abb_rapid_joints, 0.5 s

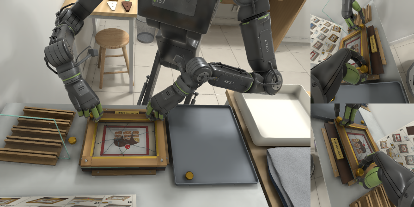R joints 34 34 -39 98 66 -72 -31, 468 -126 859, -1 -1 -100, 39 92 -1, 27, tips 15 26 124, 24 68 126, 6 68 124, -10 40 61, -21 39 55. L joints 18 36 -42 126 35 -74 10, 366 85 857, -1 1 -100, -70 72 1, 25, tips 13 -28 124, 24 -69 125, 6 -67 124, -9 -40 60, -21 -40 55. Torso joints 457. Base. Camera 828 210 1452, -64 -20 -75, -39 92 9
T_ROB_R: MoveAbsJ [34.1,34.5,-38.8,97.7,65.7,-71.9,-30.8], vmax, fine, tool0;
T_ROB_R: g_MoveTo 26.7;
T_ROB_R: Set_thumb [15.3,26.4,123.9];
T_ROB_R: Set_index [24.4,68.2,125.6];
T_ROB_R: Set_middle [5.9,68.0,124.3];
T_ROB_R: Set_ring [-9.6,40.1,61.4];
T_ROB_R: Set_little [-21.3,39.4,55.3];
T_ROB_L: MoveAbsJ [18.3,36.2,-41.9,125.9,35.3,-73.6,10.3], vmax, fine, tool0;
T_ROB_L: g_MoveTo 24.9;
T_ROB_L: Set_thumb [13.1,-27.9,123.8];
T_ROB_L: Set_index [24.2,-68.6,124.8];
T_ROB_L: Set_middle [6.0,-67.1,124.3];
T_ROB_L: Set_ring [-9.4,-40.0,60.4];
T_ROB_L: Set_little [-20.9,-39.6,55.1];
Set_torso [457.2];
Set_base [0.0,0.0,0.0];

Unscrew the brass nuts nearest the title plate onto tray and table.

T_ROB_R: MoveAbsJ [20.7,21.9,-33.4,113.3,11.6,-85.7,32.6], vmax, fine, tool0;
T_ROB_R: g_MoveTo 5.3;
T_ROB_R: Set_thumb [15.3,32.3,124.8];
T_ROB_R: Set_index [23.8,61.5,125.7];
T_ROB_R: Set_middle [5.9,63.3,125.5];
T_ROB_R: Set_ring [-9.6,40.1,65.6];
T_ROB_R: Set_little [-21.4,39.4,59.5];
T_ROB_L: MoveAbsJ [37.3,36.0,-50.3,104.2,82.2,-79.6,-56.7], vmax, fine, tool0;
T_ROB_L: g_MoveTo 16.7;
T_ROB_L: Set_thumb [15.3,-31.5,124.8];
T_ROB_L: Set_index [23.8,-62.6,125.4];
T_ROB_L: Set_middle [6.0,-62.9,125.3];
T_ROB_L: Set_ring [-10.4,-40.1,66.5];
T_ROB_L: Set_little [-20.8,-38.6,59.3];
Set_base [0.0,0.1,0.0];
